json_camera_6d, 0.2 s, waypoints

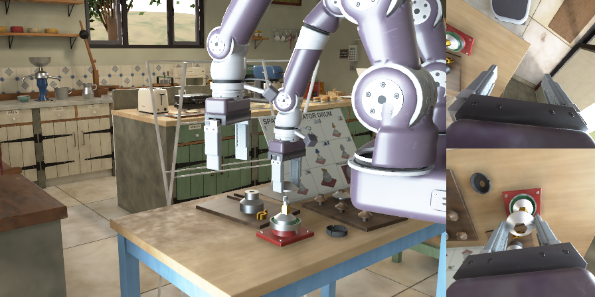R 166 95 1227, 1 98 20, -74 14 -66, 57. L 11 19 942, 1 98 20, -55 17 -82, 94. Base. Camera 1315, -1 -98 -20
{"right": {"position": [0.166, 0.095, 1.227], "rotation": [0.678, 0.138, -0.722, -0.735, 0.144, -0.662], "gripper": 0.057}, "left": {"position": [0.011, 0.019, 0.942], "rotation": [0.837, 0.099, -0.538, -0.547, 0.169, -0.820], "gripper": 0.094}, "base": [0.000, 0.000, 0.000]}

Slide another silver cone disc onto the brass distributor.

{"right": {"position": [0.163, 0.107, 1.223], "rotation": [0.677, 0.135, -0.723, -0.736, 0.136, -0.663], "gripper": 0.047}, "left": {"position": [0.011, 0.019, 0.943], "rotation": [0.837, 0.099, -0.538, -0.547, 0.169, -0.820], "gripper": 0.094}, "base": [0.000, 0.000, 0.000]}
